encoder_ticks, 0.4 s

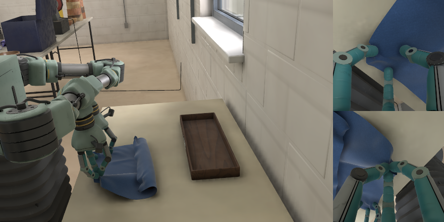R joints 99 37 -98 132 -123 100 62, 385 -133 78, 10 1 -99, -99 -3 -10, 0, tips 0 -6 146, 9 5 146, -5 3 147. L joints 79 30 -88 137 -145 118 62, 344 99 17, 10 0 -99, 99 -7 10, 44, tips 0 30 147, 25 -14 146, -26 -15 146. Torso joints 334. Base. Camera 621 -957 596, -3 92 -38, 100 1 -6
3179,2469,932,3547,648,3189,2752,0,0,-6,146,9,5,146,-5,3,147,2948,2392,1045,3606,401,3390,2750,44,0,30,147,25,-14,146,-26,-15,146,334,0,0,2048

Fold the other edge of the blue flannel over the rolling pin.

3179,2469,932,3544,648,3188,2748,24,0,15,133,-17,-10,127,22,-12,124,2942,2393,1043,3605,394,3385,2753,37,0,24,147,23,-13,147,-21,-12,147,334,0,0,2048
